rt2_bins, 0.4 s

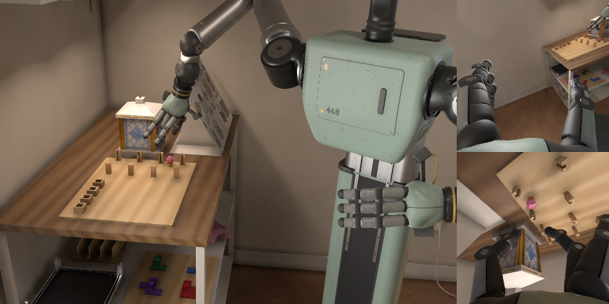R 108 -637 947, 7 -30 -95, 99 13 3, 40, tips 0 -30 145, 23 102 129, 0 28 147, -23 100 131. L 440 144 1119, 34 -92 -17, -90 -27 -35, 126, tips 0 76 145, 23 -74 147, 0 -74 147, -23 -74 147. Base. Camera 1161 422 1536, -73 -56 -40, -62 79 2

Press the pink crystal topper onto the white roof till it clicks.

0 128 129 89 128 128 133 174 128 128 128 128 128 128 128 128 128 128 128 128 128 127 128 128 128 128 0 128 128 128 128 128 128 128 128 128 128 128 128 128 128 128
